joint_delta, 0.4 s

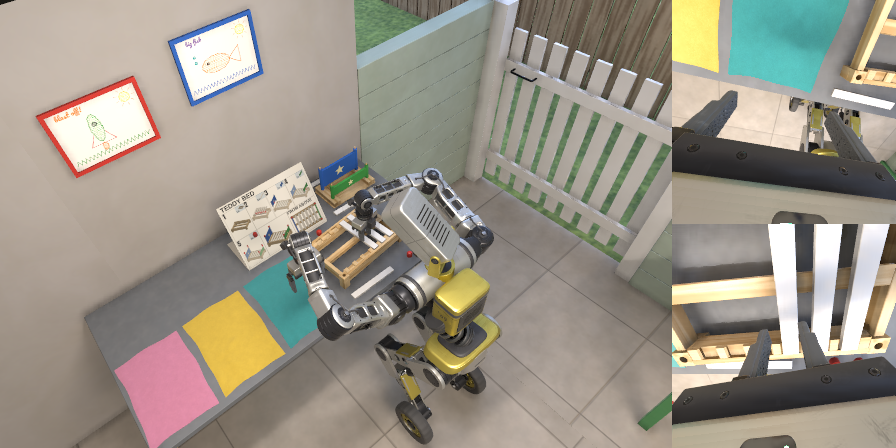R joints 106 10 -89 87 105 -95 64, 415 20 115, 0 0 -100, 23 -97 0, 35. L joints 10 129 11 106 134 -98 19, 308 371 248, 0 0 -100, 0 -100 0, 110. Torso joints 241. Base. Camera -560 806 1606, 55 -37 -75, -62 -78 -7

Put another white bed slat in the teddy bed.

R503493511549506504402500 L500500501499501499500500 B500500500
